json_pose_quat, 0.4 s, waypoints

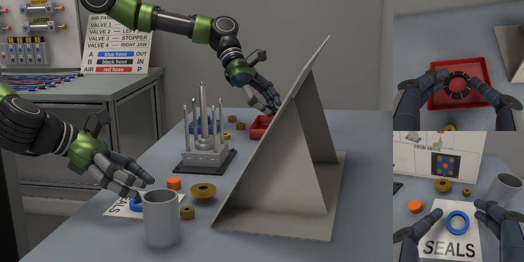R 486 -249 50, 87 1 -50, 10 -98 17, 54, tips 0 -36 145, 12 35 146, -12 35 146. L 648 236 71, 65 0 -76, -15 -98 -13, 40, tips 0 29 145, 12 -25 146, -12 -31 147. Base. Camera 836 -1016 387, -29 92 -28, 96 28 -5
{"right": {"position": [0.486, -0.249, 0.050], "rotation": [0.047, 0.862, 0.088, 0.498], "gripper": 0.054, "thumb": [0.000, -0.036, 0.145], "index": [0.012, 0.035, 0.146], "middle": [-0.012, 0.035, 0.146]}, "left": {"position": [0.648, 0.236, 0.071], "rotation": [0.034, -0.935, 0.091, -0.342], "gripper": 0.040, "thumb": [0.000, 0.029, 0.145], "index": [0.012, -0.025, 0.146], "middle": [-0.012, -0.031, 0.147]}, "base": [0.000, 0.000, 0.000]}

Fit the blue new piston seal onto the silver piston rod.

{"right": {"position": [0.485, -0.249, 0.021], "gripper": 0.051, "thumb": [0.000, -0.034, 0.145], "index": [0.012, 0.032, 0.146], "middle": [-0.012, 0.032, 0.147]}, "left": {"position": [0.647, 0.236, 0.038], "gripper": 0.026, "thumb": [0.000, 0.027, 0.145], "index": [0.012, -0.026, 0.146], "middle": [-0.012, -0.025, 0.146]}}
